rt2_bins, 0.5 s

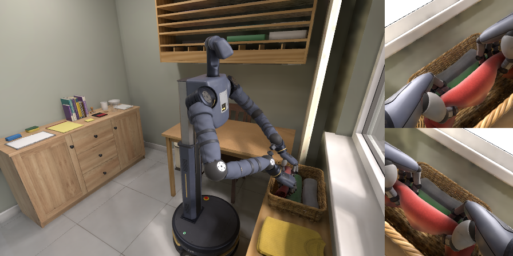R 507 -86 72, 2 21 -98, 99 15 6, 18, tips 15 26 125, 22 60 126, 4 58 126, -13 53 122, -28 54 109. L 512 52 72, 1 -21 -98, -98 20 -6, 17, tips 16 -25 125, 21 -58 126, 4 -57 126, -12 -50 122, -28 -52 109. Base. Camera 472 -1041 788, -44 81 -39, 89 46 -3

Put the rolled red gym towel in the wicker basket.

0 120 128 116 128 149 126 245 128 128 128 128 128 128 128 128 128 128 128 128 128 128 128 120 128 116 129 149 128 248 128 128 128 128 128 128 128 128 128 128 128 128 128 128 128 128 128 128
